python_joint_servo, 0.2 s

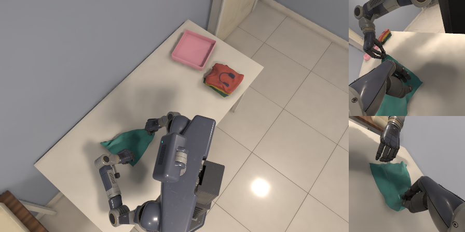R joints 63 -20 2 125 48 -96 -76, 283 -293 92, 16 6 -98, 92 34 18, 0, tips 14 36 125, 21 50 125, 4 49 126, -13 47 121, -28 49 109. L joints 4 40 -58 71 74 -87 -81, 352 -83 61, -6 -6 -100, 66 75 -8, 14, tips 15 -33 125, 21 -62 127, 4 -61 126, -13 -61 122, -28 -63 110. Torso joints 618. Base. Camera -6 275 1747, 10 -40 -91, -96 -28 2
right.servo_j([1.107, -0.357, 0.029, 2.175, 0.836, -1.676, -1.335])
right.gripper.move(0.000)
right.move_thumb(0.014, 0.036, 0.125)
right.move_index(0.021, 0.050, 0.125)
right.move_middle(0.004, 0.049, 0.126)
right.move_ring(-0.013, 0.047, 0.121)
right.move_little(-0.028, 0.049, 0.109)
left.servo_j([0.069, 0.697, -1.016, 1.236, 1.299, -1.524, -1.415])
left.gripper.move(0.014)
left.move_thumb(0.015, -0.033, 0.125)
left.move_index(0.021, -0.062, 0.127)
left.move_middle(0.004, -0.061, 0.126)
left.move_ring(-0.013, -0.061, 0.122)
left.move_little(-0.028, -0.063, 0.110)
torso.move(0.618)
base.move(0.000, 0.000, 0.000)

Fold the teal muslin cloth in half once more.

right.gripper.move(0.001)
right.move_thumb(0.016, 0.052, 0.119)
right.move_index(0.020, 0.040, 0.123)
right.move_middle(0.004, 0.045, 0.124)
left.servo_j([0.108, 0.616, -1.034, 1.318, 1.201, -1.441, -1.286])
left.gripper.move(0.032)
left.move_thumb(0.015, -0.023, 0.124)
left.move_index(0.021, -0.070, 0.126)
left.move_middle(0.004, -0.070, 0.126)
left.move_ring(-0.013, -0.070, 0.122)
left.move_little(-0.028, -0.072, 0.109)
